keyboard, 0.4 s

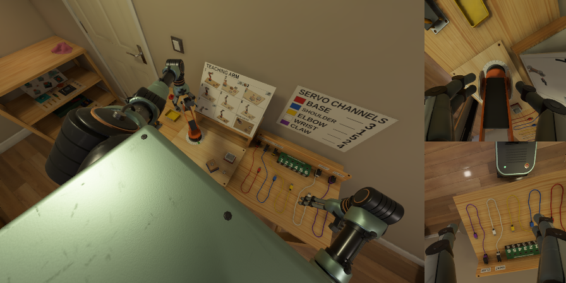R 430 657 57, 0 100 0, -75 0 66, 126, tips 0 -75 146, 12 74 147, -12 74 147. L -163 664 644, 7 99 -14, 92 -1 40, 68, tips 0 44 146, 12 -41 146, -12 -41 147. Base. Camera 879, 0 86 51, 100 0 0

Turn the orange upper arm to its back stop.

L> a11 r45 w21 i6 j3 z12 thumb 0 -3 0
